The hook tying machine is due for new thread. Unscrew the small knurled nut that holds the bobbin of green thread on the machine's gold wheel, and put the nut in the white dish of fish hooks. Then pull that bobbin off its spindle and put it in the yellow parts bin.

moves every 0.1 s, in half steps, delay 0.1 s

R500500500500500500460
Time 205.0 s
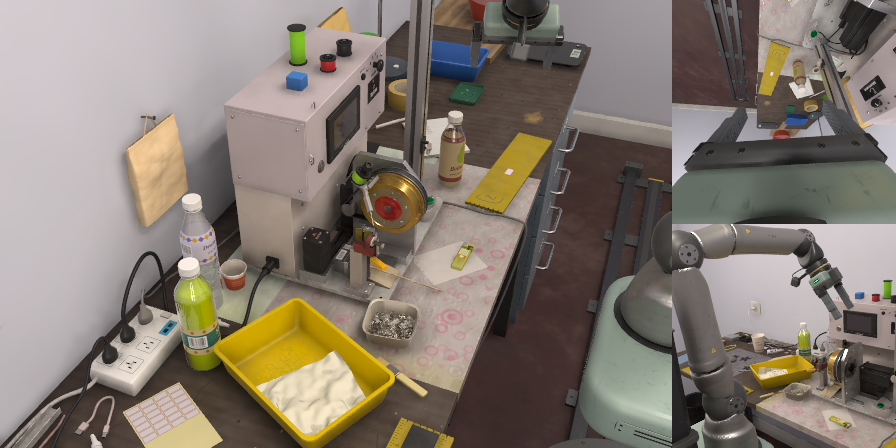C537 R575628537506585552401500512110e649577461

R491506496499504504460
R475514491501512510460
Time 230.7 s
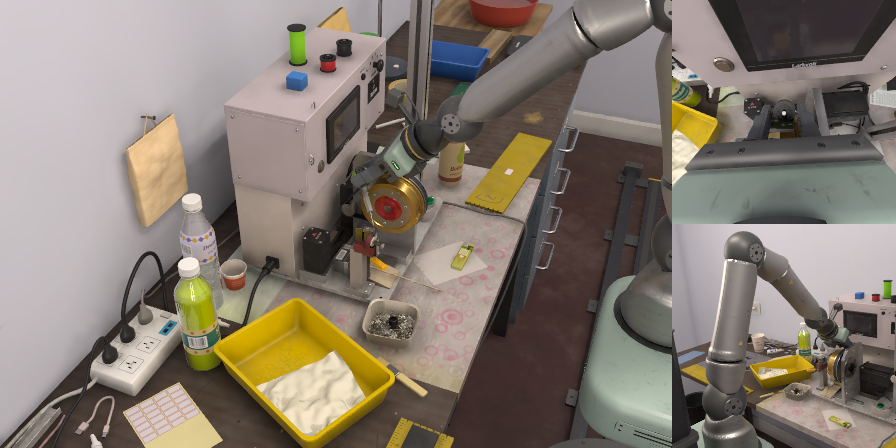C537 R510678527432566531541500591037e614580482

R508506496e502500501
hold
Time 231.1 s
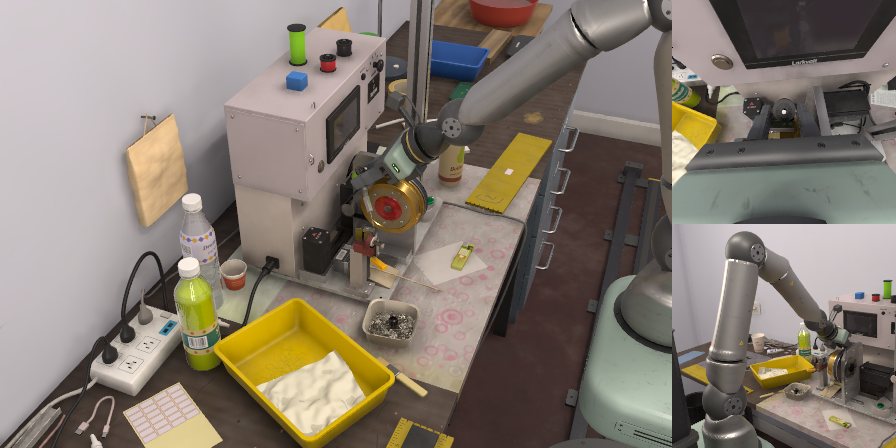C537 R510678527431565532542500591037e613580483

hold
hold
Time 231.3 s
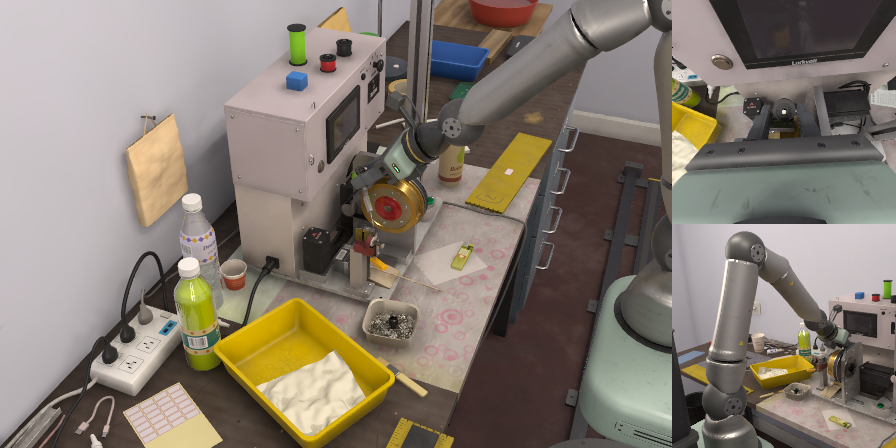C537 R510678527431565532542500591037e613580483

hold
hold
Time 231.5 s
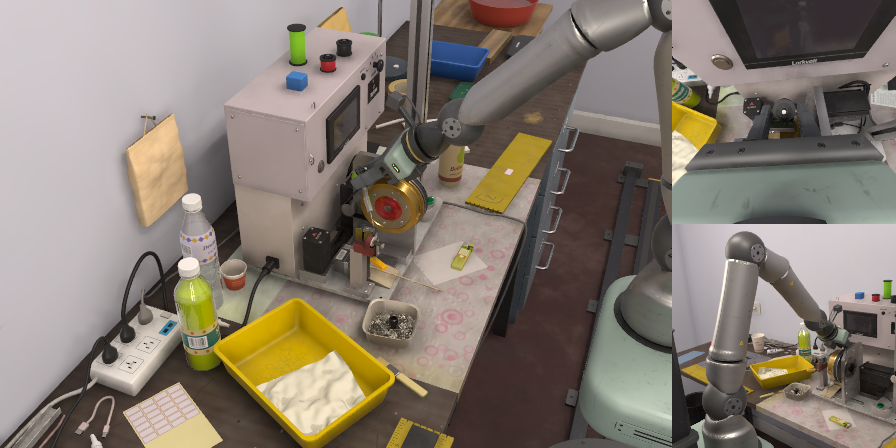C537 R510678527431565532542500591037e613580483

hold
hold
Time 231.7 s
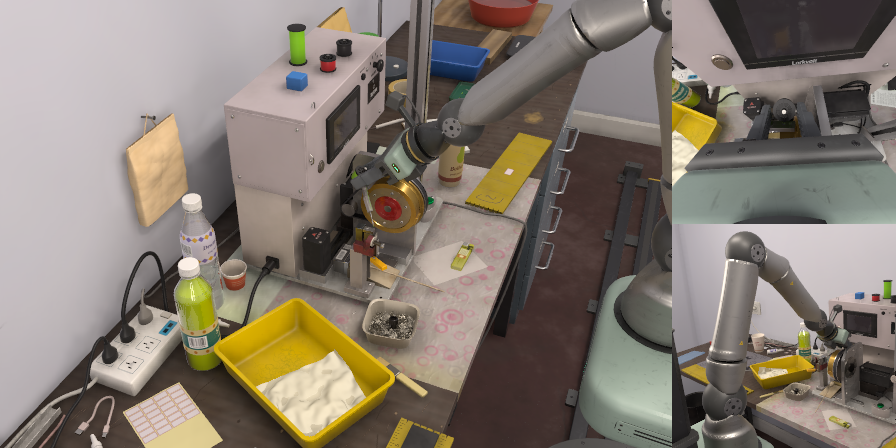C537 R510678527431565532542500591037e613580483

hold
hold
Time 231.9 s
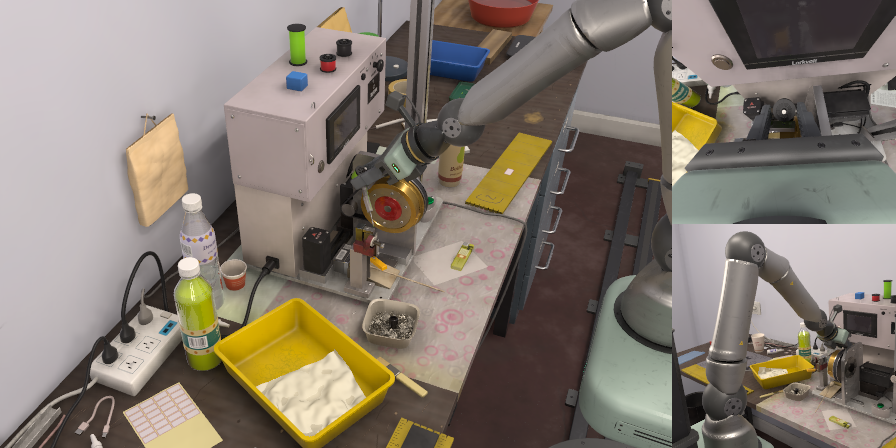C537 R510678527431565532542500591037e613580483

hold
hold
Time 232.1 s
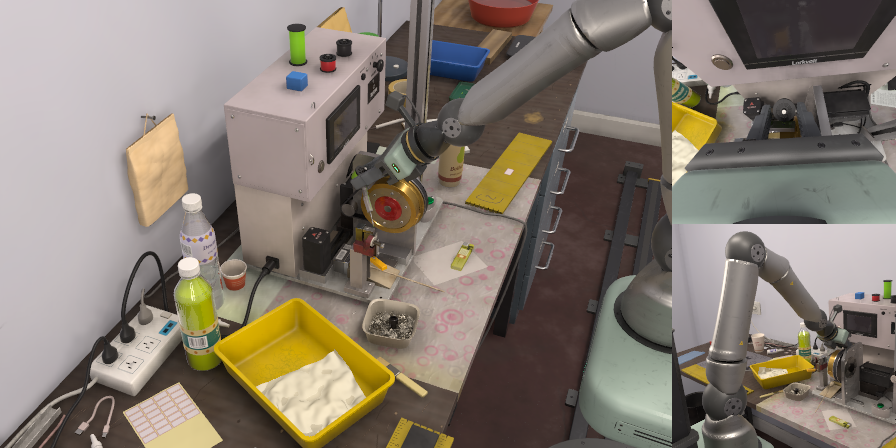C537 R510678527431565532542500591037e613580483

hold
hold
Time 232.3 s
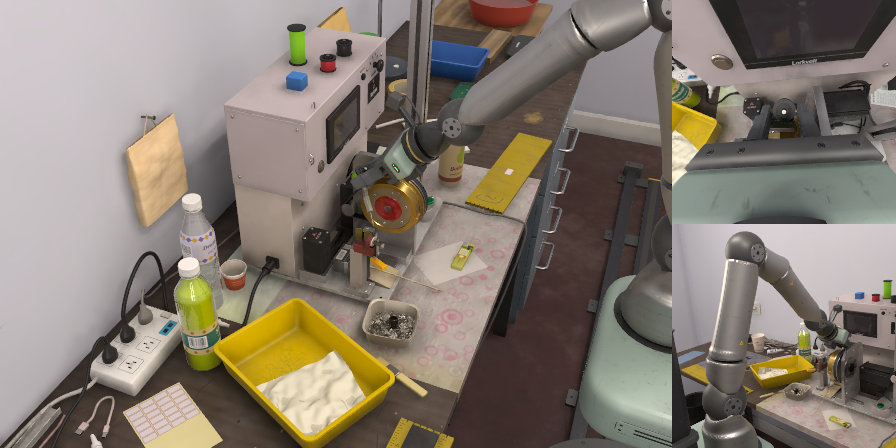C537 R510678527431565532542500591037e613580483

R505506496498498499463
hold
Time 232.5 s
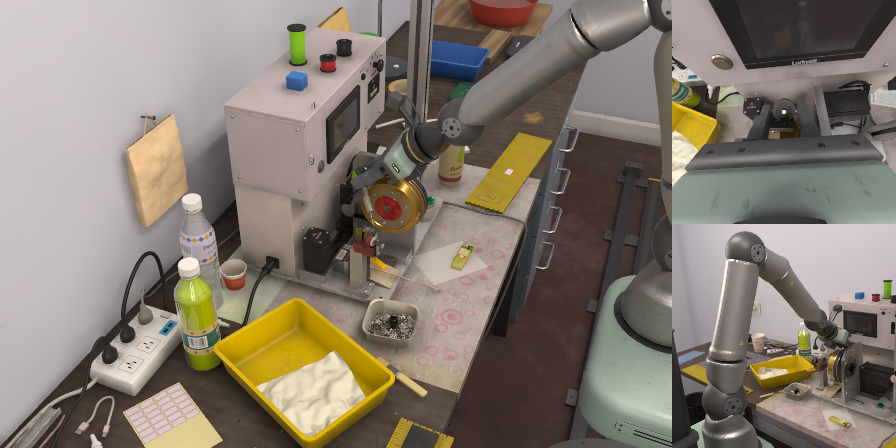C537 R510678527431565531542500591036e613580483

R506506499499500497500
R505506496
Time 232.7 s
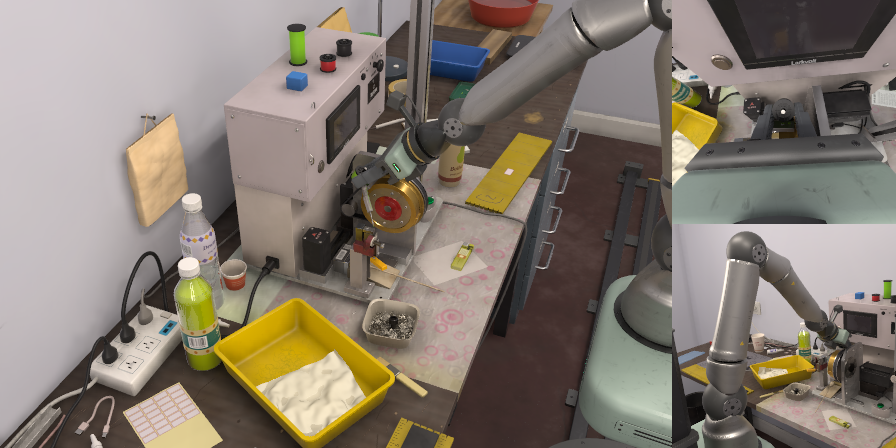C537 R510678527431565531541501591029e614580484

hold
R509512494
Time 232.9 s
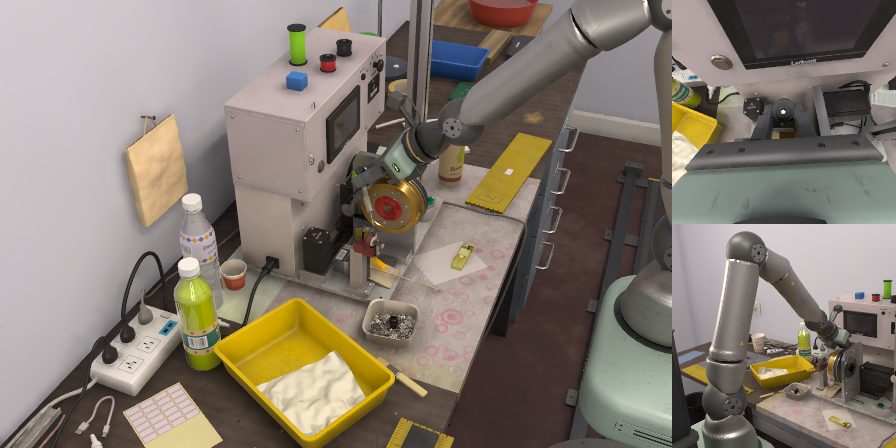C537 R510678527431565531542501591029e614580483

R512516493
R514518493502500501500
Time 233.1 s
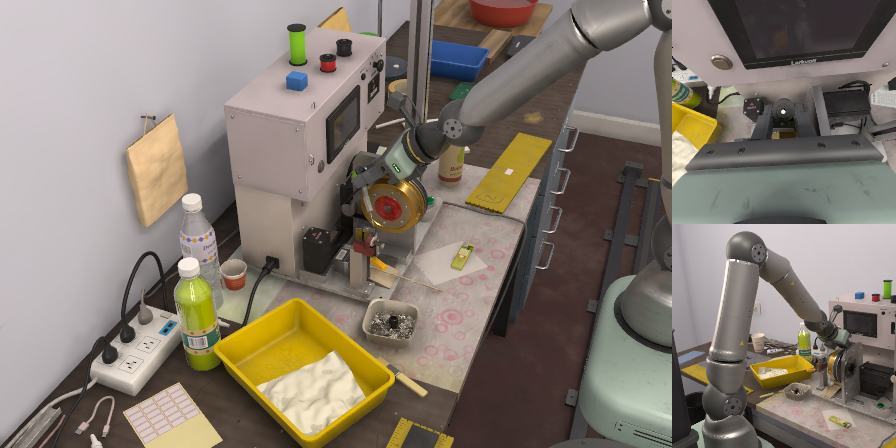C537 R510678527430564532542500591029e614580483

R515520491502500504500
R515520491504498505500
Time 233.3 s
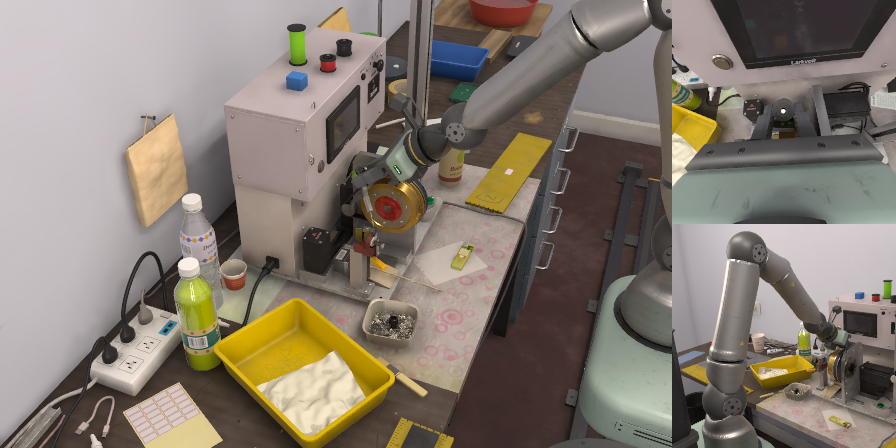C537 R510678527428561533542500591029e614580484

R514520493503498507500
R514520493504500508500
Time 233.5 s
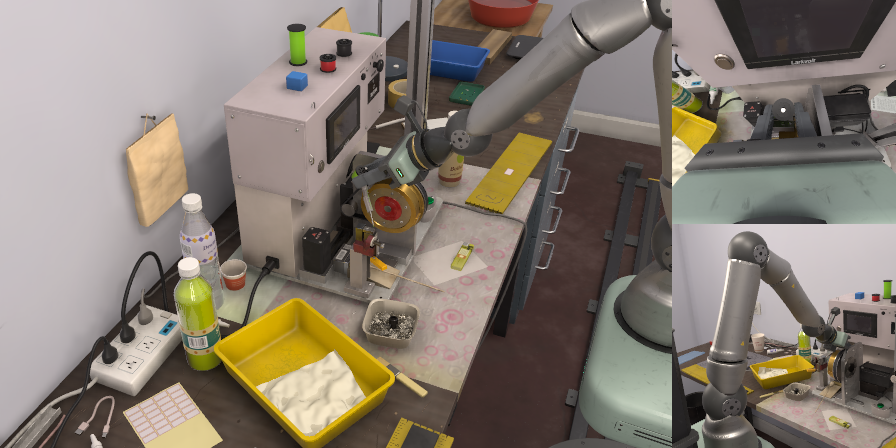C537 R511678527425557534541500591029e614580485

R513520492506500509500
R512522493506500506500
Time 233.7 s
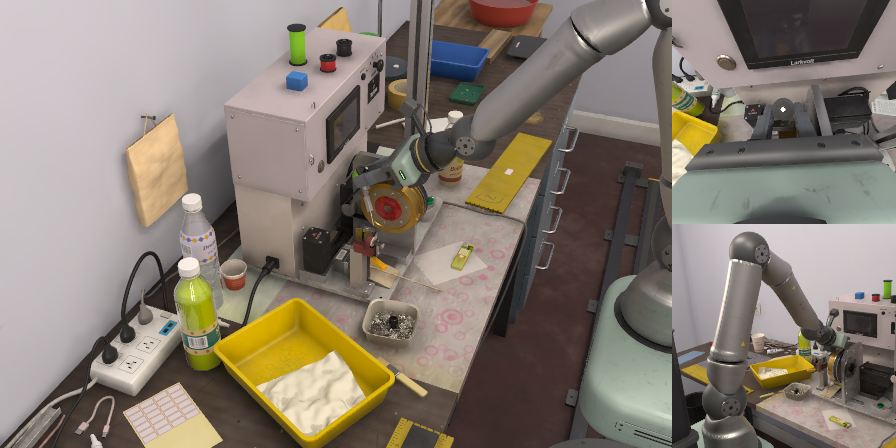C537 R511678527422552535542500591029e614580486

R512522493501500503500
R513522492497500501500
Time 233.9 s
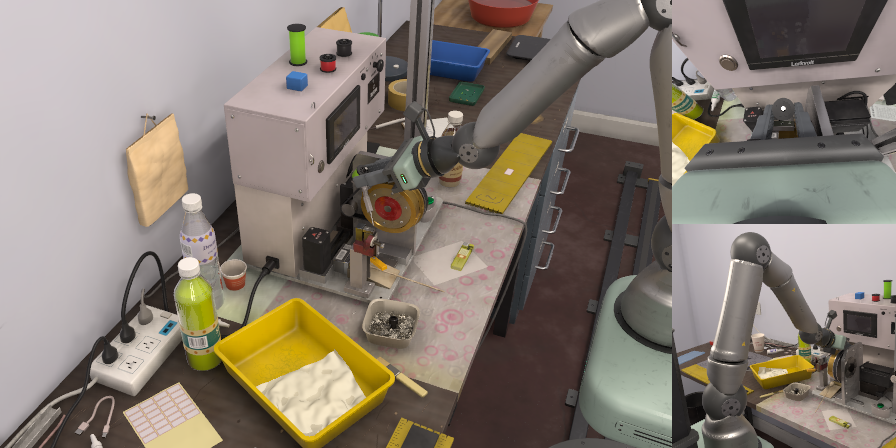C537 R511677527420548537541499591029e613580486

hold
hold
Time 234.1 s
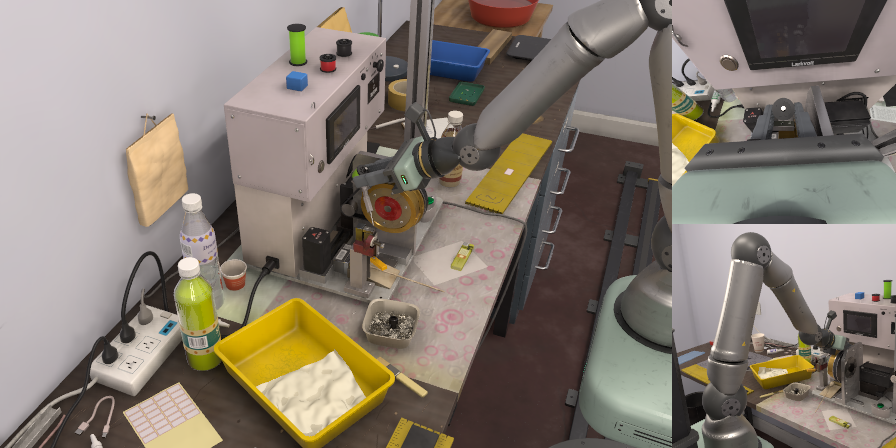C537 R511677527420547537541499591029e613580486

R508510496493500493500
R505498496492500487500
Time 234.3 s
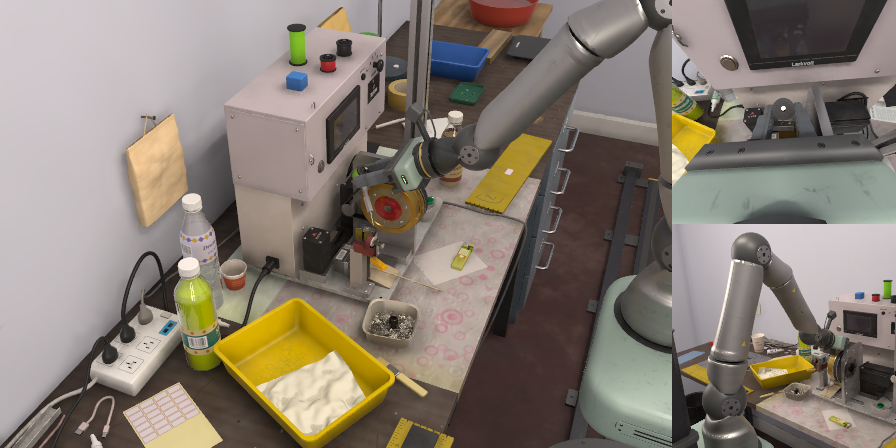C537 R511677527420548537541499591029e613580486

R509484494
R513474492
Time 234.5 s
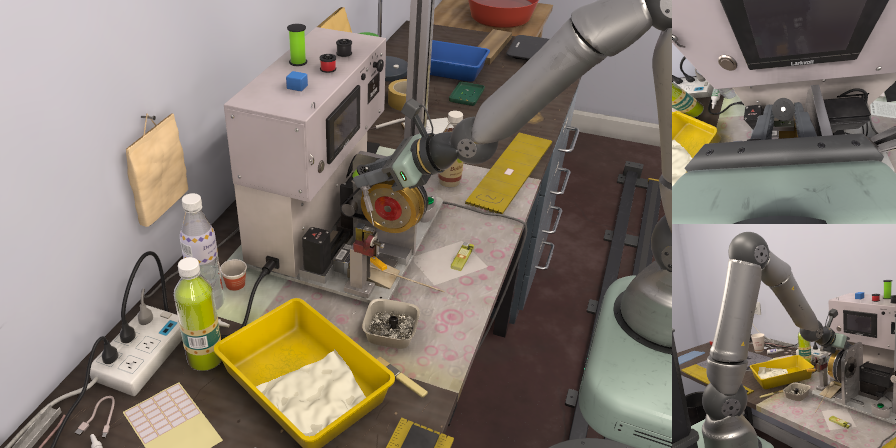C537 R511677527423553535541500591029e614580485

R517468492
R517466489498500499500
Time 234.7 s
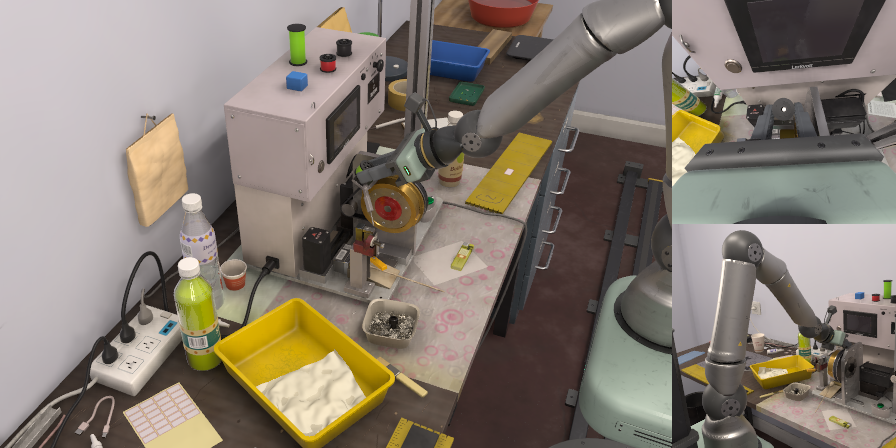C537 R513674526423553535541500591029e617579483

R518456481
R514452468499498497500
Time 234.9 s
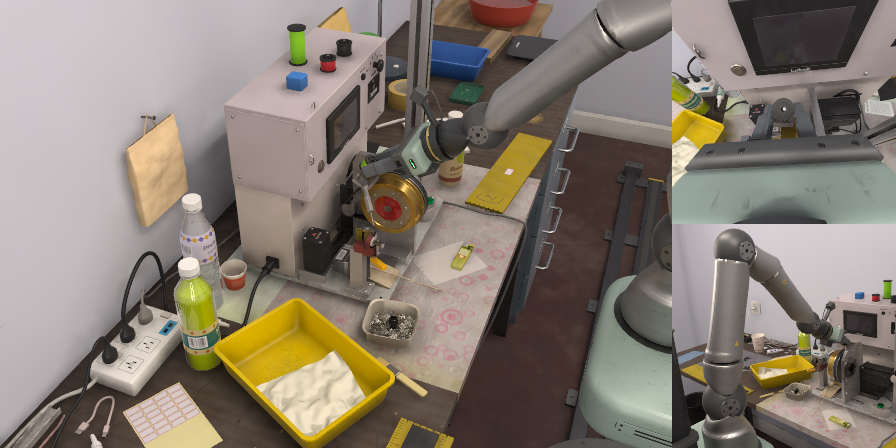C537 R515670525423554535541500591029e621578479

R500468450499494494500
R484488437498490492500
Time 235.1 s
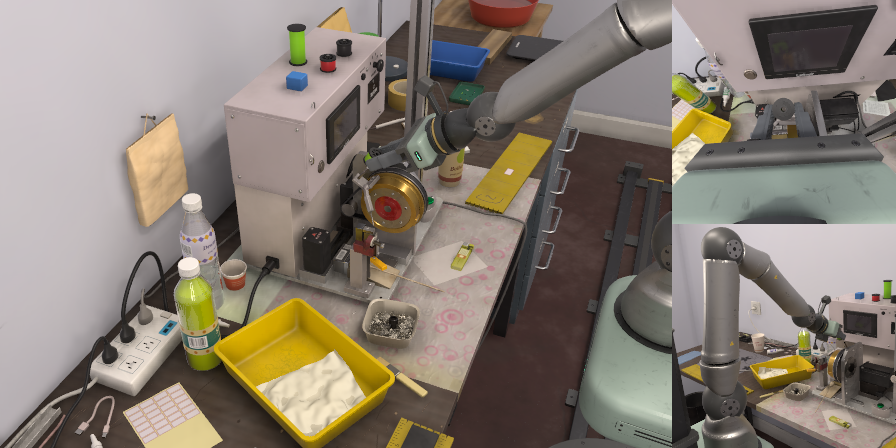C537 R516664520423555534540500592029e626576474

R475500436499490490500
R474506442498490492500
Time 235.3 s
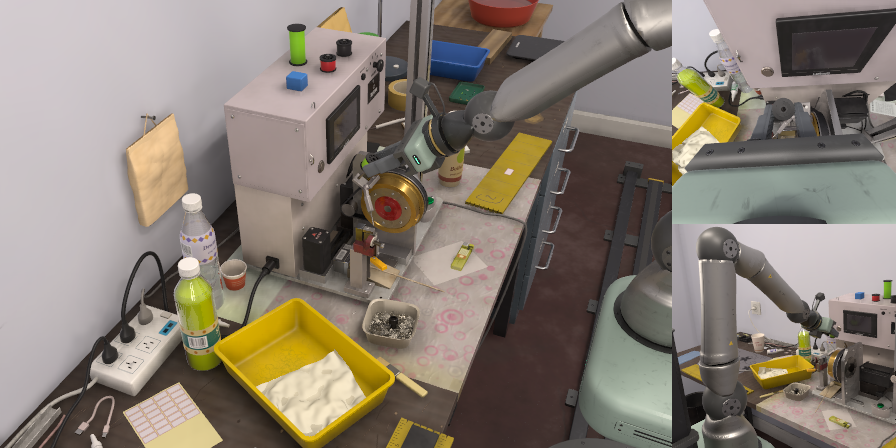C537 R514664513424557530536499593029e627576472

R473514451498490492500
R475516455498492492500
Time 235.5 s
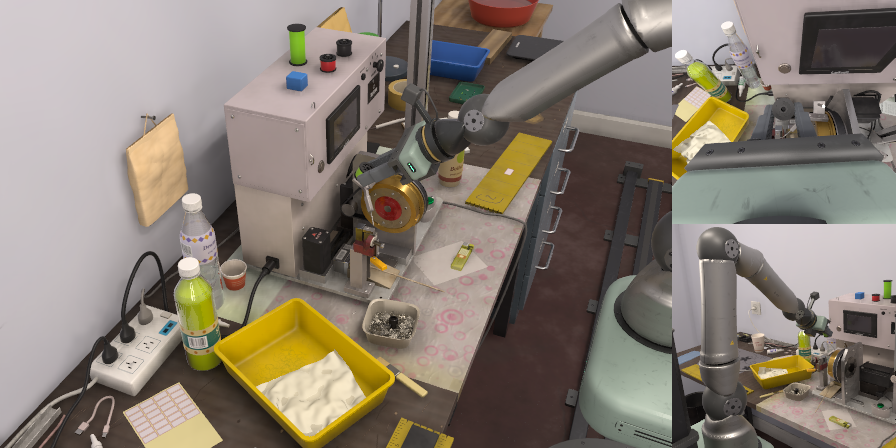C537 R511665507425560527533498594029e626576471

R473514454498492492500
R473516454499490490500
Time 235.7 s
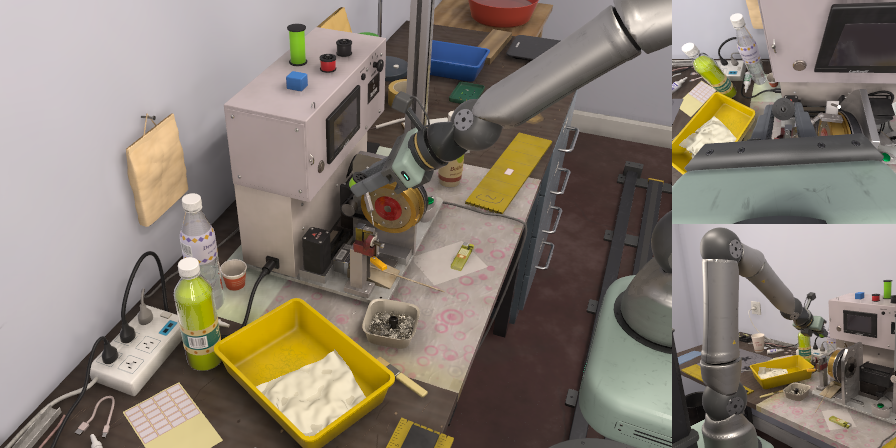C537 R508666502426562524530498595029e624576472

R474518456499490490500
R472518455498492489500
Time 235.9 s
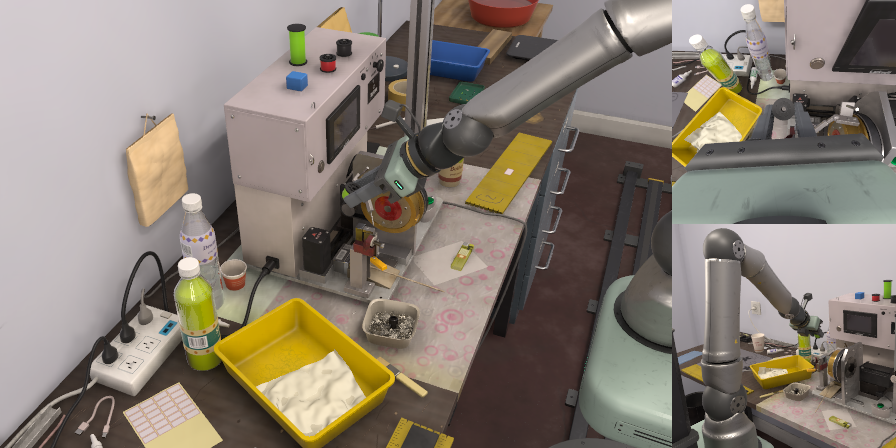C537 R505668497427565521526497597029e621577472

R465522444496490488500
R458532426495486485500
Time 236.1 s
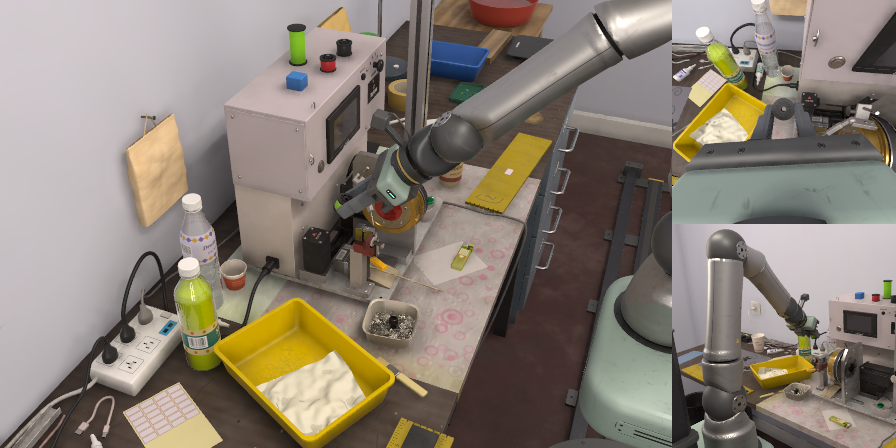C537 R502670492429568519523497597029e618578472

R453542423497484483500
R453548423497482483500
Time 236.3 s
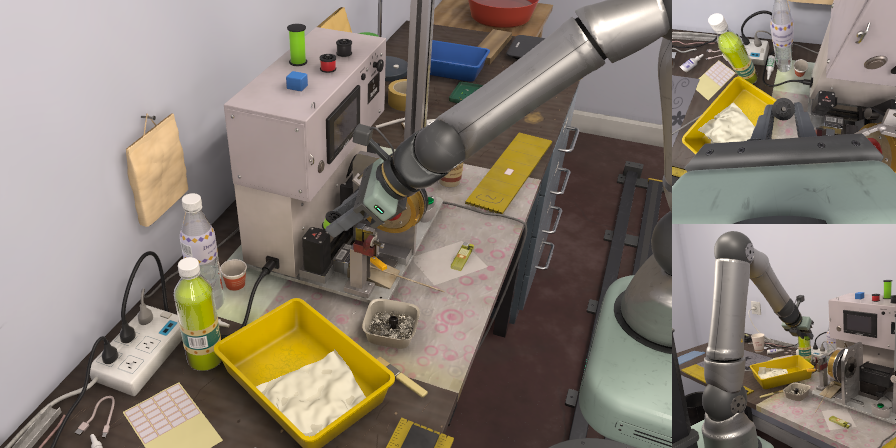C537 R497674483432572514517498598029e612579474

R454554429497482483500
R456562435495484485500
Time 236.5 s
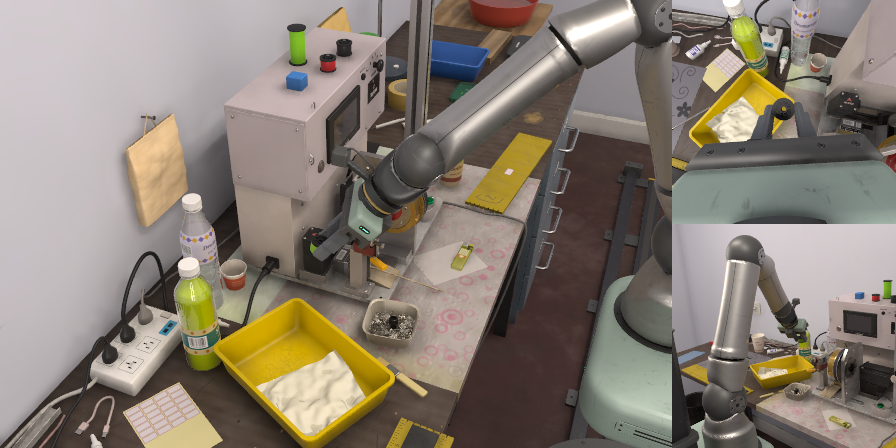C537 R492680475436577508510498599029e604582478

R460572445497484486500
R464580452497484486500
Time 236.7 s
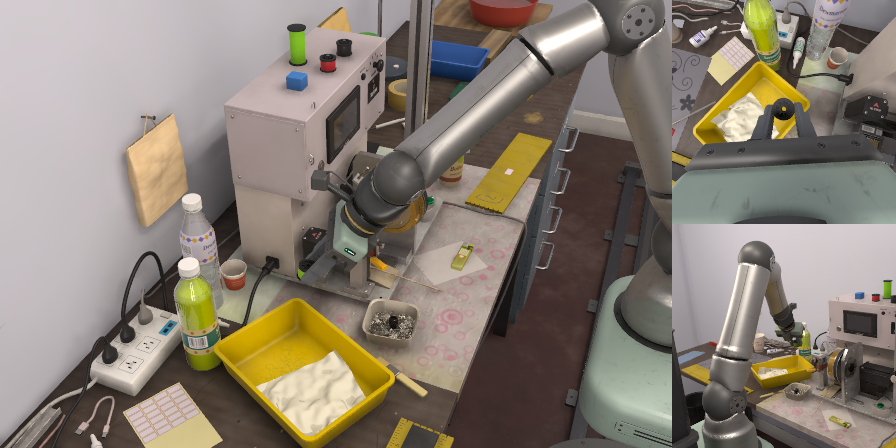C537 R487687468441580503504499600029e596586482

R472582467498488489500
R476578482499494494500e441540492
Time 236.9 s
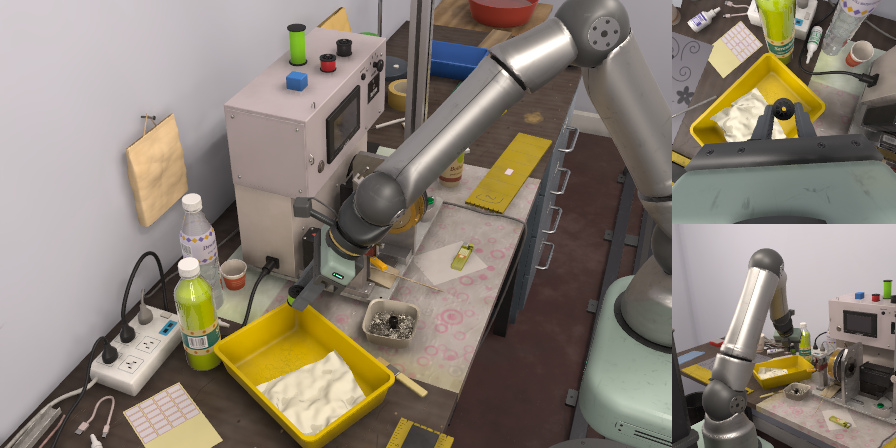C537 R483696463445584500499500600029e586592485

R485562490499496497500e457528481
R491544496e472518484
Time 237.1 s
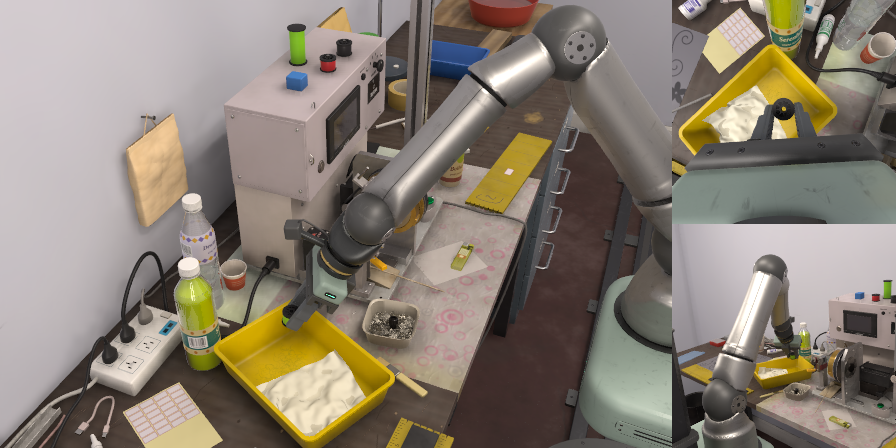C537 R481705462446584498496500600029e580596484

R497522501e487510491
Re498504496
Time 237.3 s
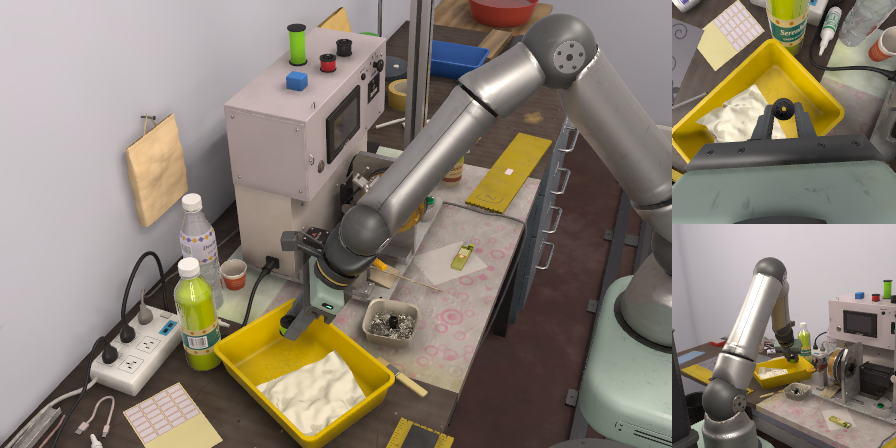C537 R480709461447585498496500600029e576599482

hold
hold
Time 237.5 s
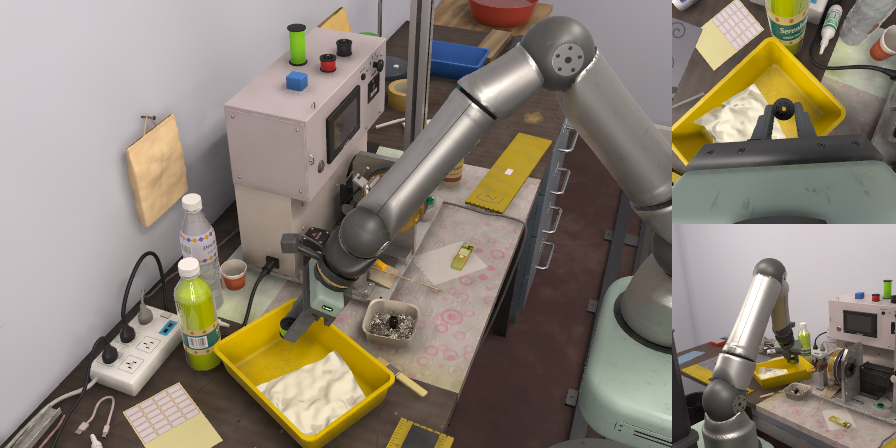C537 R480709462447585498496500600029e576599482

R497514501
R494530501
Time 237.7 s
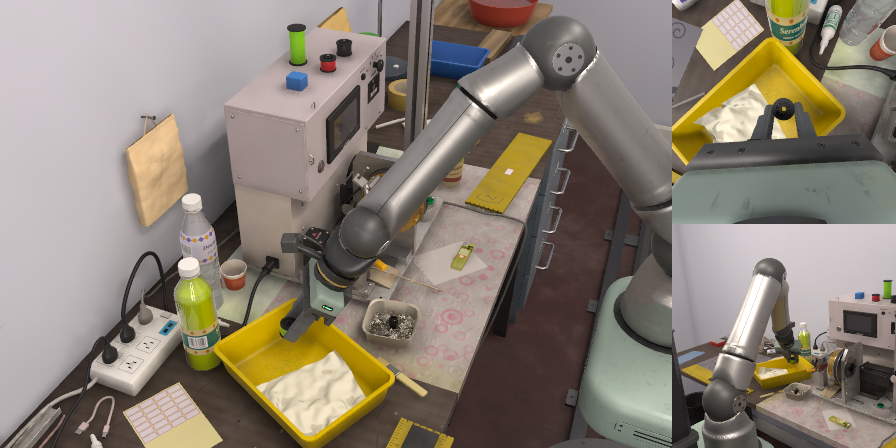C537 R480709462447585498496500600029e576599482

R491544499
R490550501
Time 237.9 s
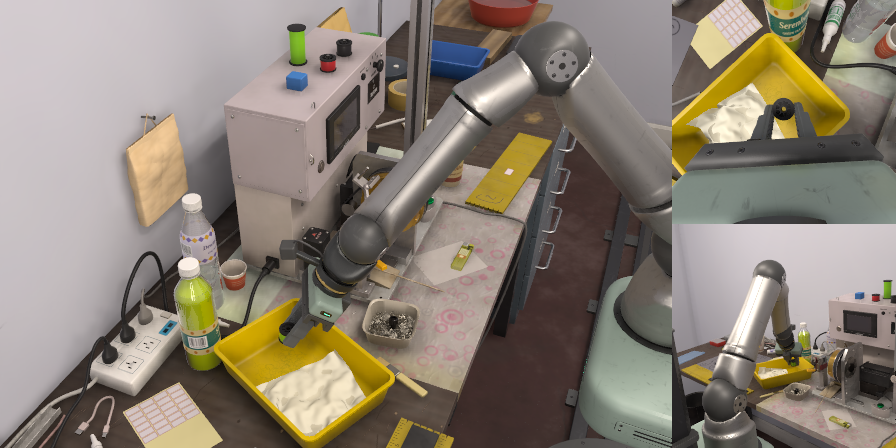C537 R479713462447585498496500600029e574600481

R490546501
R493534500
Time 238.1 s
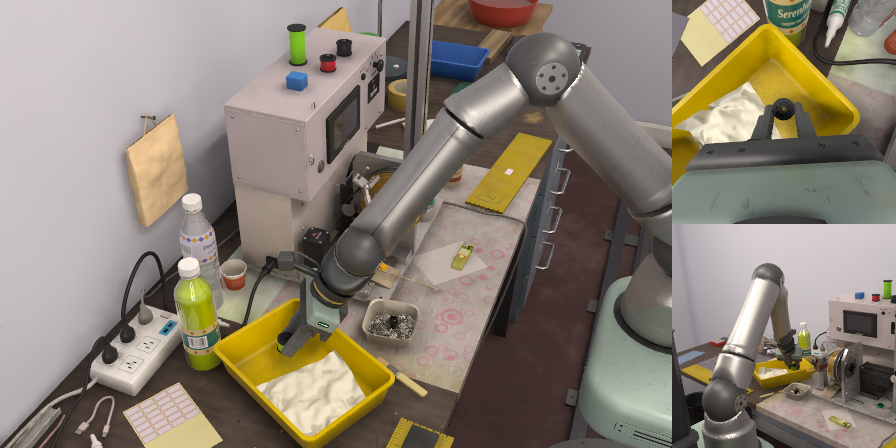C537 R478719462447585498496500600029e571603478

R496526499
R497522501
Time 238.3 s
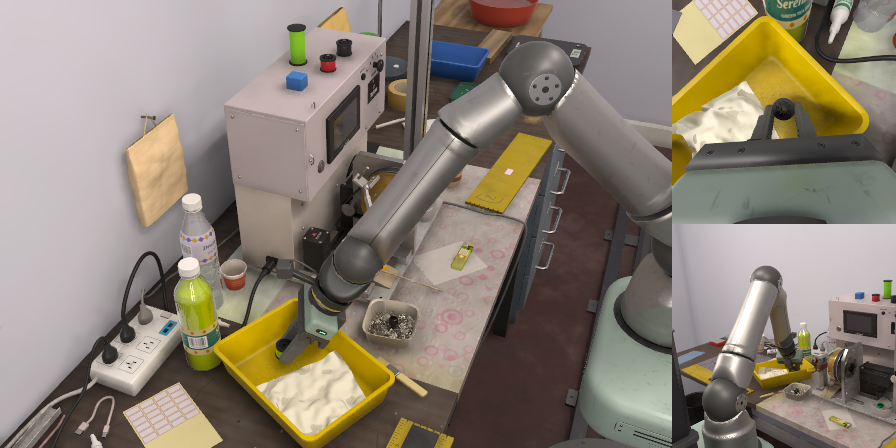C537 R477722462447585498496500600029e568605476

hold
hold
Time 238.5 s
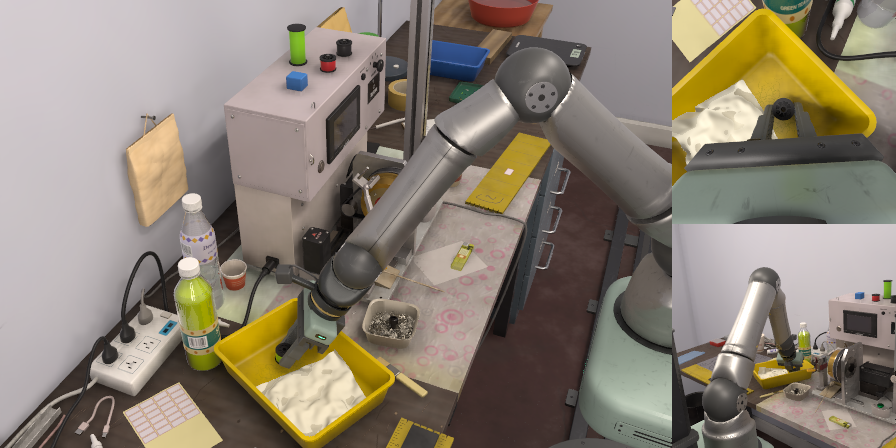C537 R477725461447585498496500600029e567606473

R500500500
hold
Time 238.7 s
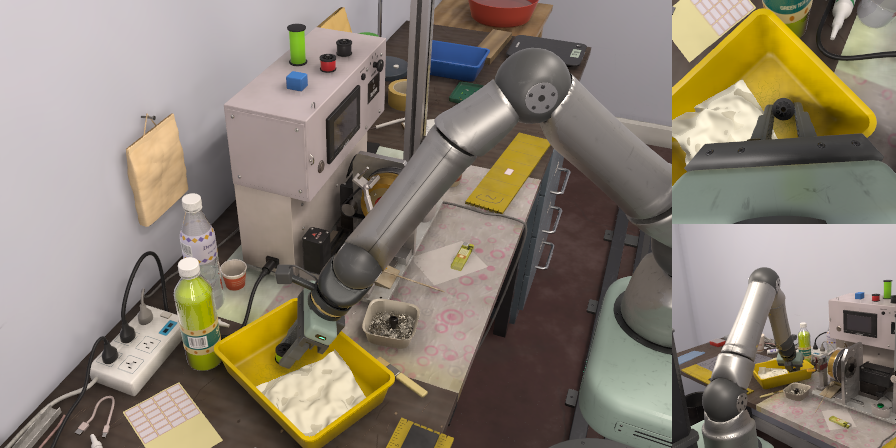C537 R477724462447585498496500600029e567607473

hold
hold
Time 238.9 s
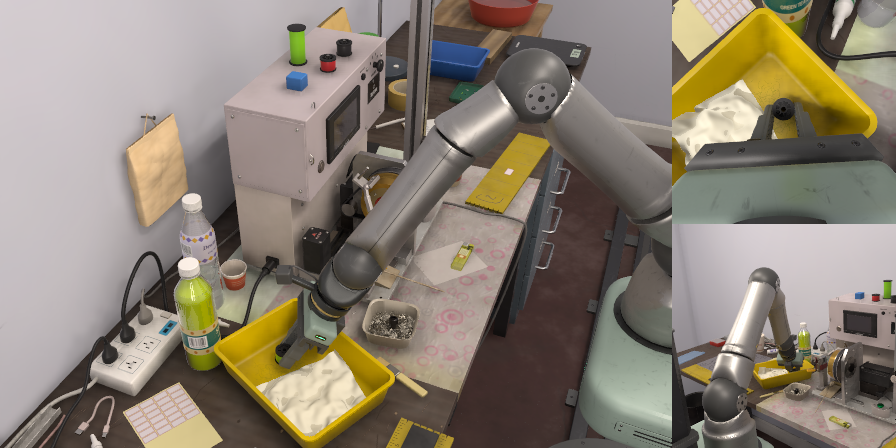C537 R477725461447585498496500600029e567607473

hold
hold
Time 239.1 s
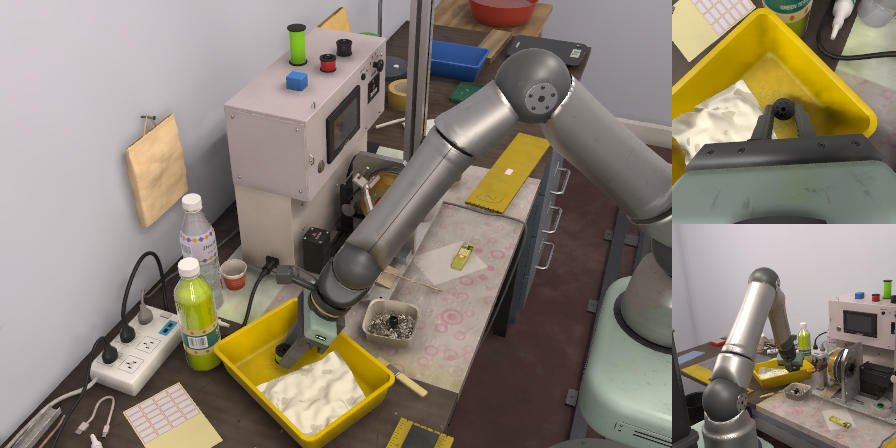C537 R477725461447585498496500600029e567607473

hold
R500500500500500500513
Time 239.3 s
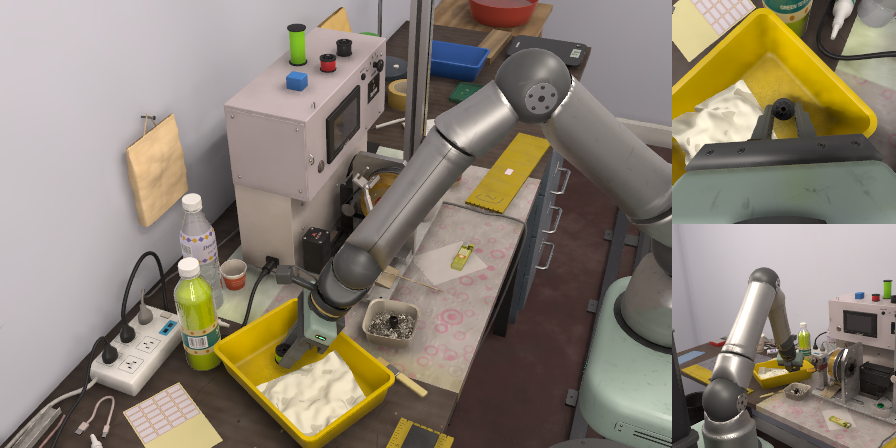C537 R477725461447585498496500600029e567607473

hold
hold
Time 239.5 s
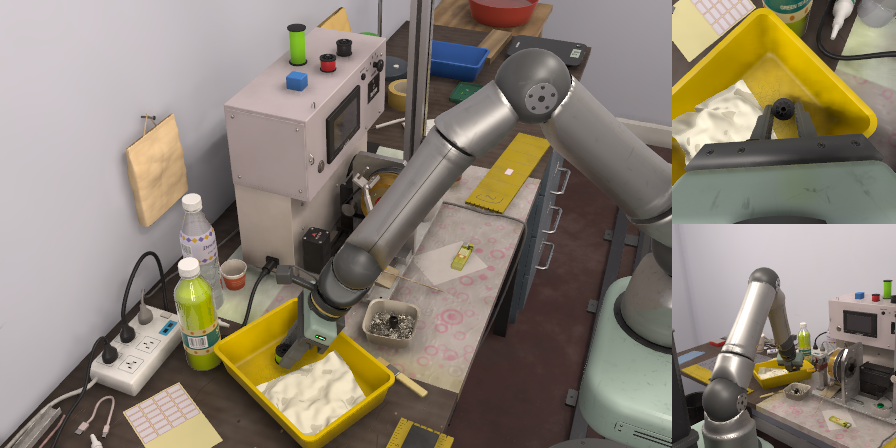C537 R477725461447585498496500600042e567607473

hold
R500496500
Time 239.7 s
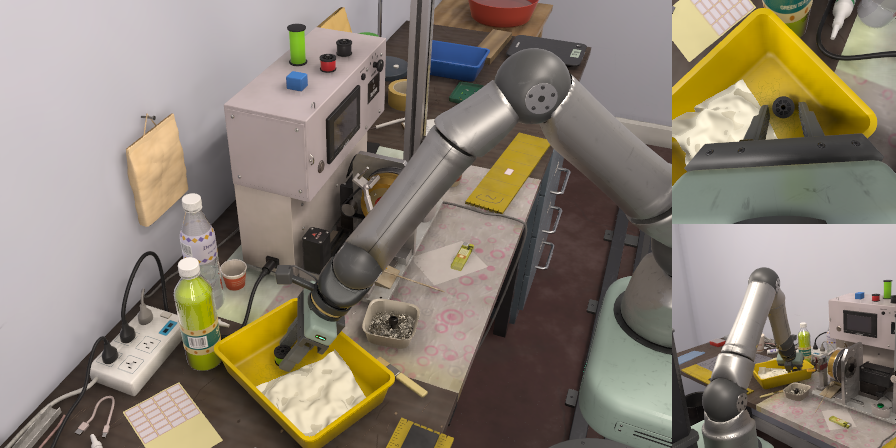C537 R477725461447585498496500600042e567607473

R503484499
R506470502
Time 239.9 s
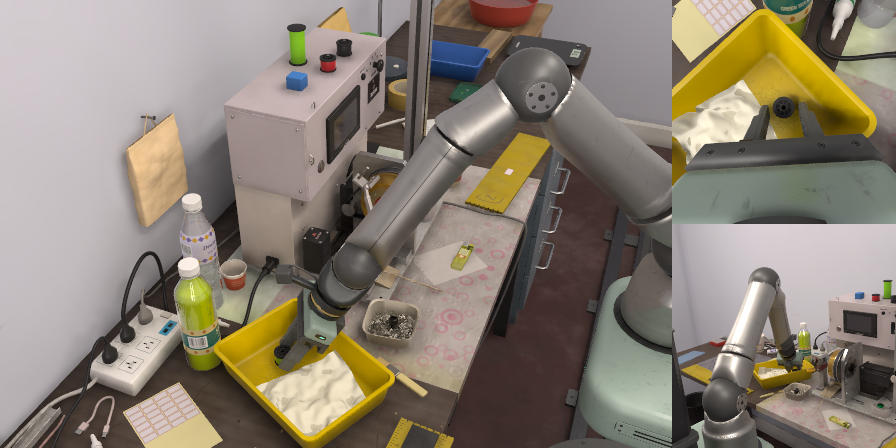C537 R477724461447585498496500600042e567606473

R509450501
R512434501
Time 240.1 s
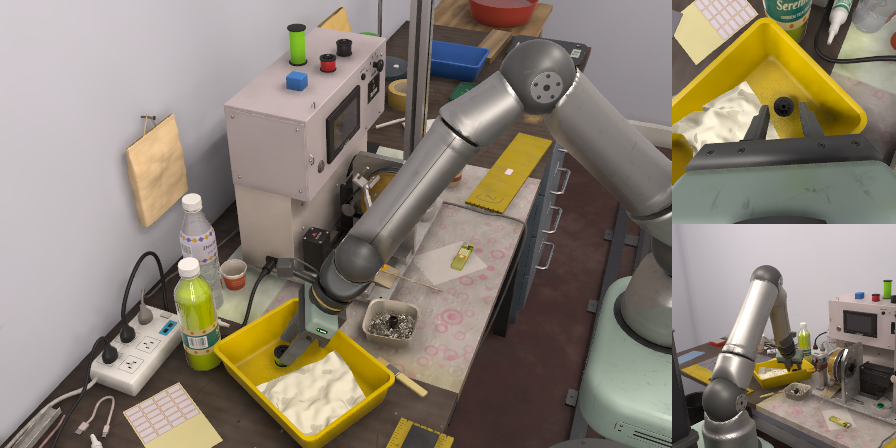C537 R478720462447585498496500600042e569605476

R516418501e549460535
R522412500e555458529
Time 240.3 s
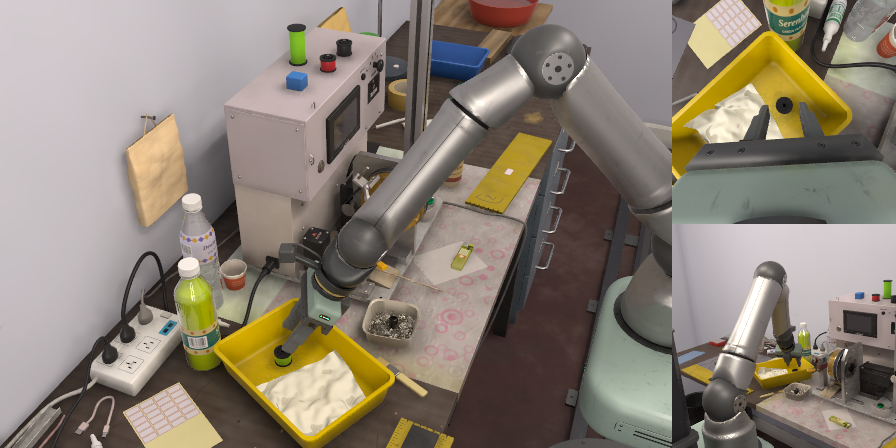C537 R479712462447585498496500600042e573602481

R524416499500500500500
R522428503
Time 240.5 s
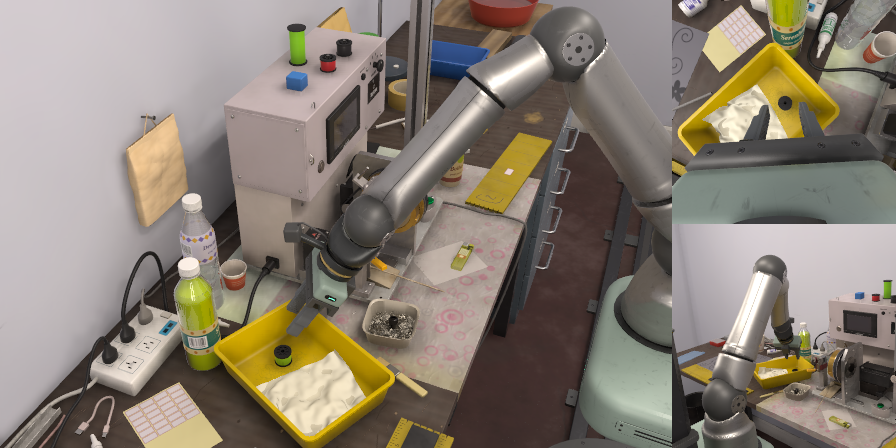C537 R482702462446584498496500600042e579597484

R517446499
R514466500
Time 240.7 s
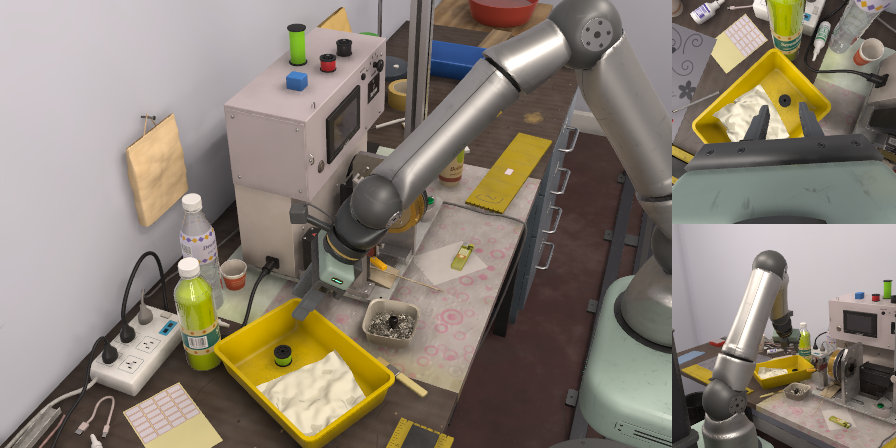C537 R484694462446584498496500600042e585593486

R507484500
hold
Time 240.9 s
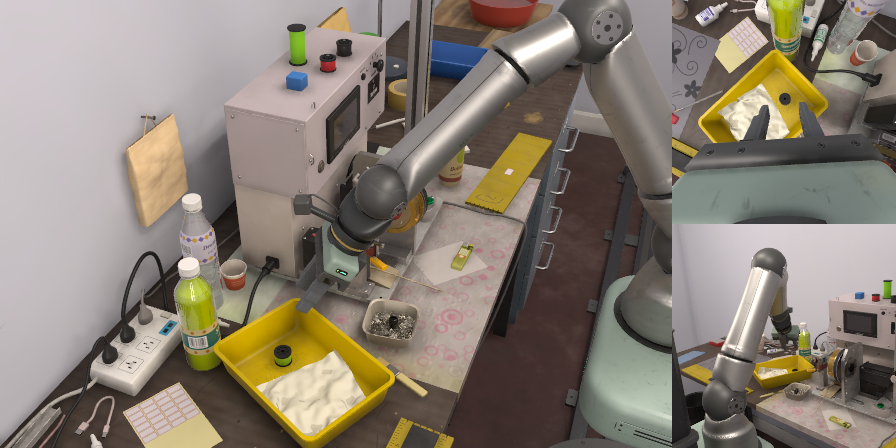C537 R486691462447584498496500600042e588591487

hold
hold
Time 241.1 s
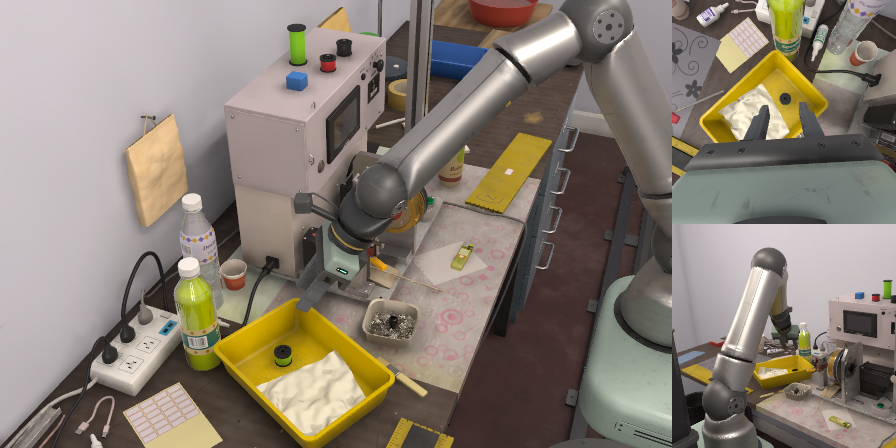C537 R486691462447585498496500600042e588591487

hold
hold
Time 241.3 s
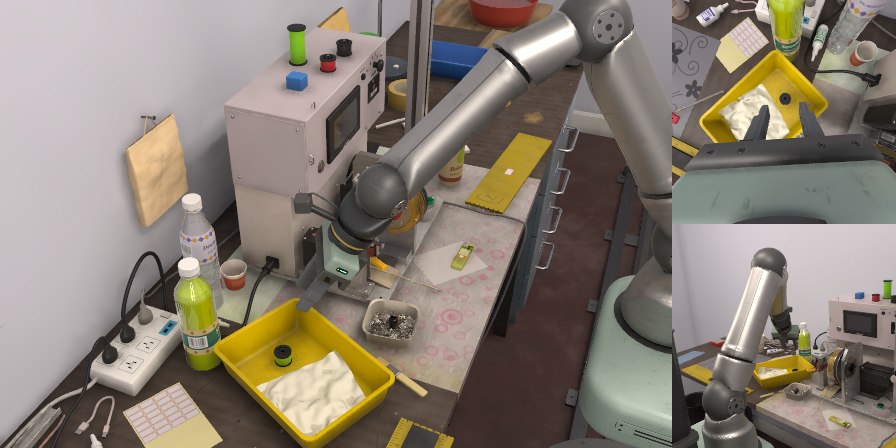C537 R486691462447584498496500600042e588591487

hold
hold
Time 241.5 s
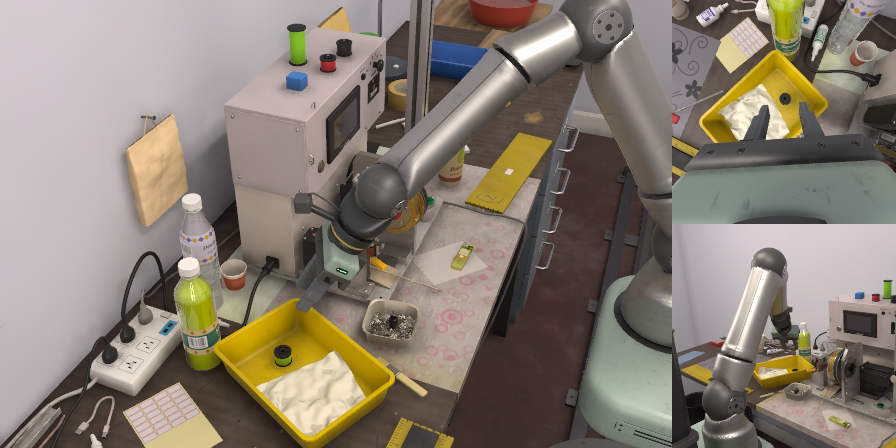C537 R486691462447584498496500600042e588591487

hold
hold
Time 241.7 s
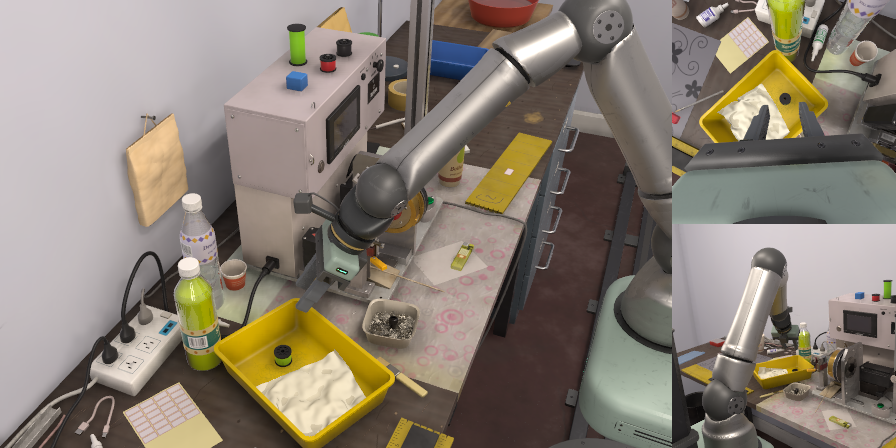C537 R486691462447584498496500600042e588591487

done
